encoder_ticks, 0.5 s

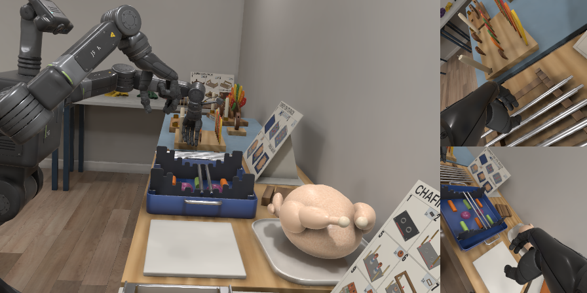R joints 112 67 -63 107 98 -93 19, 422 -292 1183, 0 0 -100, 90 43 0, 32, tips 15 23 124, 23 71 125, 7 70 126, -10 40 66, -21 39 60. L joints 112 54 -120 60 89 -85 101, 544 522 929, 3 -32 -95, 11 -94 32, 16, tips 15 -31 125, 21 -62 125, 4 -62 125, -13 -63 121, -28 -65 109. Torso joints 254. Base. Camera 488 -1456 1349, 8 97 -21, 99 -6 8
3324,2806,1329,3261,3169,984,2265,32,15,23,124,23,71,125,7,70,126,-10,40,66,-21,39,60,3322,2662,682,2734,3059,1079,3197,16,15,-31,125,21,-62,125,4,-62,125,-13,-63,121,-28,-65,109,254,0,0,2048

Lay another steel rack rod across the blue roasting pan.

3322,2807,1329,3262,3168,986,2265,32,15,24,124,23,71,125,7,70,126,-10,40,66,-21,40,60,3308,2657,658,2736,3072,1109,3212,16,15,-32,125,21,-63,126,4,-62,125,-13,-63,121,-28,-65,109,255,0,0,2048
